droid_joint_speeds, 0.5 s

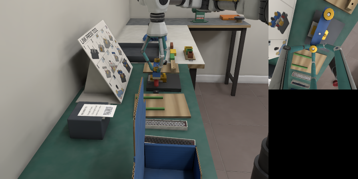R joints 90 64 -79 110 -90 96 51, 467 -262 100, -1 1 -100, -100 10 1, 23, tips 0 -18 198, 15 9 198, -15 9 198. Torso joints 280. Base. Camera 410 744 480, 14 -89 -43, -99 -15 -2

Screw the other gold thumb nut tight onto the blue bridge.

[-0.03, 0.00, 0.03, 0.01, -0.01, 0.01, 2.01, 0.95, 0.000, 0.000, 0.000, -0.003, -0.001, -0.002, 0.000, 0.000, 0.000, 0.001, 0.000, 0.000, 0.000]
